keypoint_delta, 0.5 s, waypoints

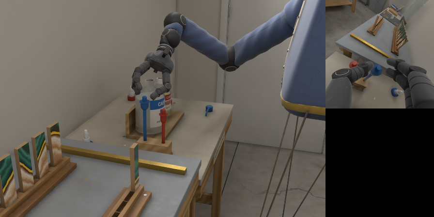R -54 421 1279, -32 55 -77, -91 -41 8, 33, tips 0 -28 177, 15 28 178, -15 28 178. Base. Camera 667, 0 36 93, 100 0 0

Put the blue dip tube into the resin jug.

R498512493487493501515506499t500509500i500492500m500492500 B500500500
